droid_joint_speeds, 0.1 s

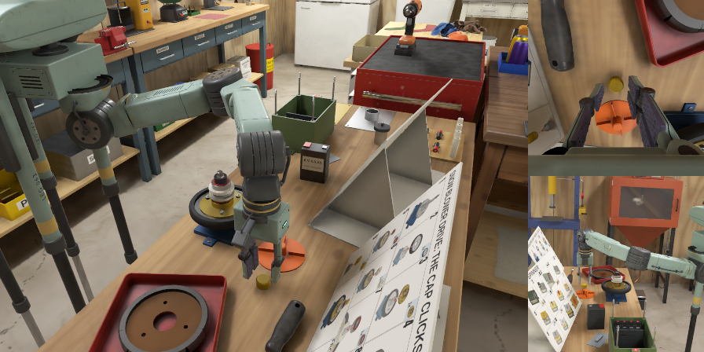R joints -12 104 90 81 76 92 34, 731 -288 43, 0 0 -100, -97 23 0, 39. Torso joints 609. Base. Camera 856 -794 570, -20 83 -53, 98 22 -2

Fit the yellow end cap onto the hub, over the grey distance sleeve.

[-0.01, -0.08, 0.06, 0.04, 0.07, -0.08, -0.02, 0.68, -0.001, 0.000, 0.000, 0.00]
